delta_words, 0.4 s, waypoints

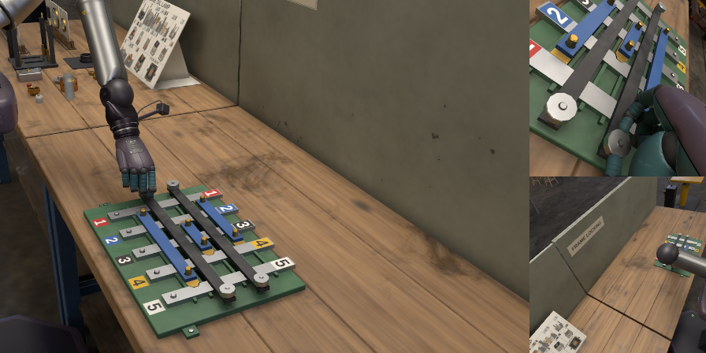R -248 669 1207, 0 100 0, 50 0 -86, 14, tips 17 25 106, 18 65 107, 6 44 71, -10 40 63, -21 39 57. Base. Camera 702, 2 45 89, 100 -5 0

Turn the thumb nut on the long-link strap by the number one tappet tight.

R right 0 cw 13 close 14t501518493i503482491m500500495r500500495l500501496 B500500500
